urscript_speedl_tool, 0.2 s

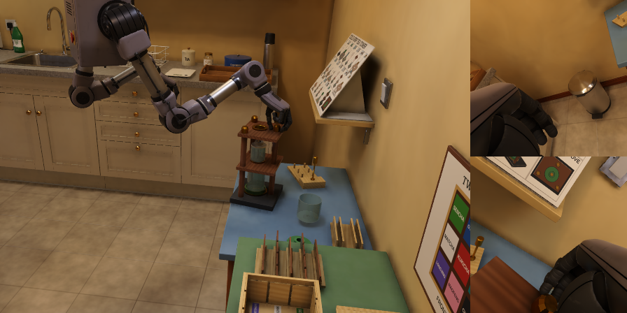R 179 489 1393, 0 100 -1, 97 0 -25, 26, tips 15 26 124, 22 67 125, 5 66 125, -11 40 62, -27 38 56. L -293 542 1867, 0 100 6, -90 2 -45, 31, tips 15 -24 125, 23 -70 125, 5 -69 125, -11 -40 66, -27 -37 59. Base. Camera 792, 2 40 91, 100 -5 0

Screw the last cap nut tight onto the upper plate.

speedl(in_tool([0.002, 0.000, -0.004, 0.00, 0.02, -1.86]), a=5) # right
rq_move(188) # right
set_thumb([0.000, 0.000, 0.000]) # right
set_index([0.000, 0.000, 0.000]) # right
set_middle([0.000, 0.000, 0.000]) # right
set_ring([0.001, 0.002, 0.005]) # right
set_little([-0.001, 0.000, 0.005]) # right
speedl(in_tool([0.000, 0.000, 0.000, 0.00, 0.00, 0.00]), a=5) # left
rq_move(173) # left
set_thumb([0.000, 0.000, 0.000]) # left
set_index([0.000, 0.000, 0.000]) # left
set_middle([0.000, 0.000, 0.000]) # left
set_ring([0.000, 0.000, 0.000]) # left
set_little([0.000, 0.000, 0.000]) # left
set_base([0.000, 0.000, 0.00])
